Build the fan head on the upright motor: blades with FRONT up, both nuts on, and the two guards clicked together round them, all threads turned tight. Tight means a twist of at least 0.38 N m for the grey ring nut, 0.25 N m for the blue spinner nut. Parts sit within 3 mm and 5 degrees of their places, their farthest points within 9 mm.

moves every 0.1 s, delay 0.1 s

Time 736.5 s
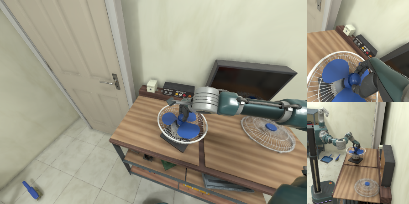C542 R534604337499600500507500600026t514524624i524566625m506565625r490543556l478542551e609549281

R498500500500513499500
R498500500500528500500
R498501500500540499500
R499500500500547499500
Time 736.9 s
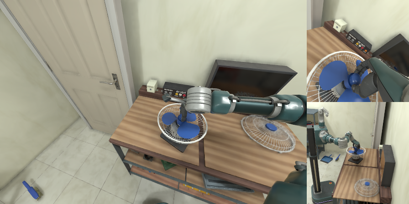C542 R534604337499600500542501591026t514524624i524566625m506565625r490543556l478542551e603547290

R498500500500543499500
R499500500500534499500t508526492i498490497m499490496e474489523
R499500500500520499500
Rt512526492
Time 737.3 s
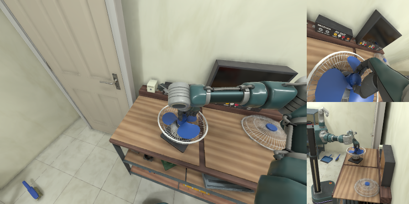C542 R534604337499600500580500560026t510525624i524566625m506567625r490543556l478542551e593543301

hold
hold
R499500500499509500500e492488503
R499500500499519500500t513526492e484478507
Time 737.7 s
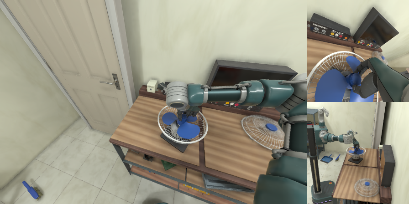C542 R534604337499600500583501555026t511525624i524566625m506566625r490543556l478542551e591541301

R499500500500527499500e478474509
R500500499500532499500e477479510
R500500499500530499500e482487508
R500501499499523499500t512525492m500487495e486487505
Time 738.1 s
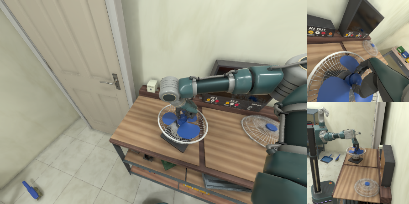C542 R535604337499600500599500517025t517526624i524564625m506568625r490543556l478542551e583532305

R500500497499513500500t507524492
hold
hold
R500500496500506499500
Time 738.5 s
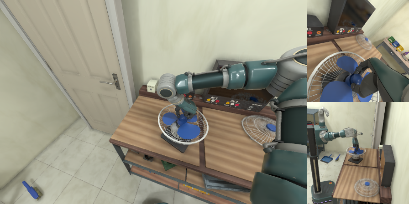C542 R535604337499600500600501506026t516526624i524564624m507568625r490543556l478542551e581530305

R500500496500511499500
R500500496499512500500
R500500496499512500500t507524492m498484494
R499500496499508500500
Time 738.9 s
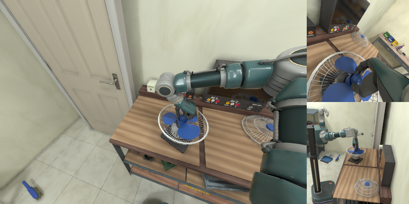C542 R535604336500600500600500491026t515526624i524564624m507569625r490543556l478542551e579531306

hold
hold
R499500497500493500500t508518495i498495498m500488496
R499500497500486500500t503506499i499498500m500496499e504497496
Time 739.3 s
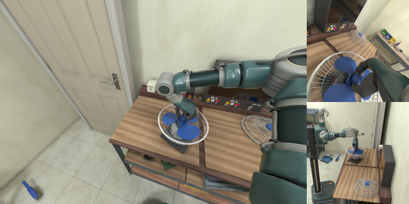C542 R535604336500600500600500493026t515526624i524564624m506569625r490543556l478542551e579531306

R499500497499486500500t499499500i500501500m500501500
R499500498499489500500t498499500m500502500
Rt498498500i500501500m500502500
R499498498500497500500t499498500i500502500m500503500
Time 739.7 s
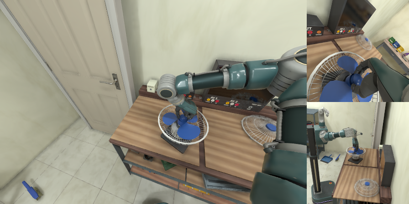C542 R535604336499600500600501509030t515523624i524566625m506571625r490543556l478542551e581530305

R499494499t499495500i500507500m500505500r500499501l500499501
R499488499t500492500i500512500m500507500r501497503
R499480499t500494500m500505500r500498506l501498505
R499475499t501497500i500505501l501499503e499484492
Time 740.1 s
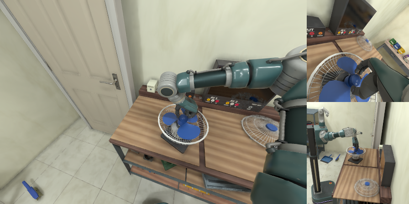C542 R535599337499600500599501510045t514517624i524576625m506578625r490540559l478540553e582528303

R499478498r500500503l501499506e497482492
R499485498i499500500r500500502e497486494
R499493499r500500502l500499504
Rr500500502l500500502
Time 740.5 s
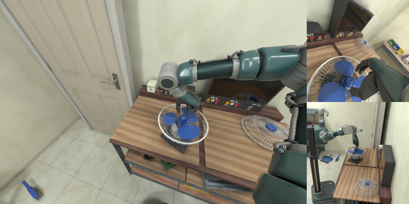C542 R535593337499600500599501510047t515516624i524577625m506578625r490540563l478539559e581522301

R499499499r500500502
Rr500500502
hold
Rt500497500i499504501m500495498
Rt500488501i497513502m499479487
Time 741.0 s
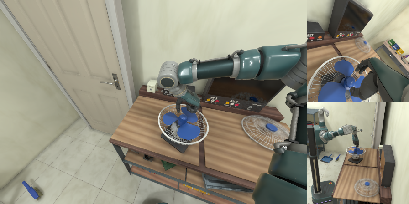C542 R535593336499600500599501510047t515516624i523579625m506577625r490540566l478539560e581522301

Rt500479500i495522500m499471472
Rt500476499i494522498m500473458
Rt501483498i495514497m501487464
Rm501495482
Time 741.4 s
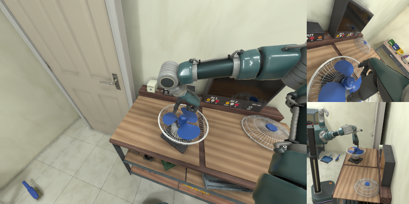C542 R535593337499600500599501510069t515490624i517604625m505544583r490540566l478539560e581522301

Rt500497499m501498493
Rm500500497
R500500499t499502501i499498501
R506500499499498499500t500508501i499492501
